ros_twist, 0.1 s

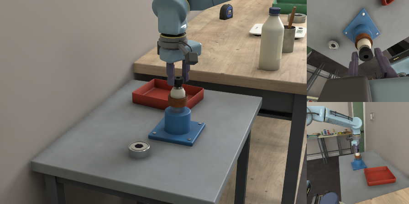R 618 215 154, 1 -1 -100, -50 -87 1, 37. Camera 262 1191 555, 35 -84 -41, -92 -38 -1

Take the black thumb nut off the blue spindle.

twist: {linear: {x: 0.024, y: -0.030, z: 0.000}, angular: {x: 0.00, y: 0.00, z: -2.17}}
gripper: {position: 0.037}
